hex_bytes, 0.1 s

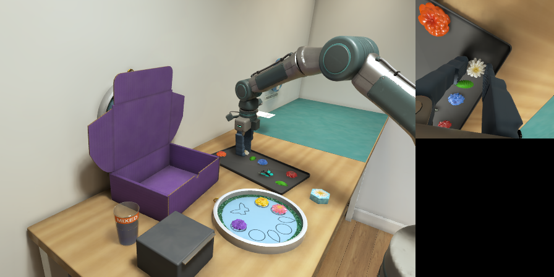R 177 455 1042, 7 99 9, 58 -12 80, 34. Base. Camera 1292, 2 37 93, 100 -5 0

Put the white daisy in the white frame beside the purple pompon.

7FF8087CB800800800A6D800800800
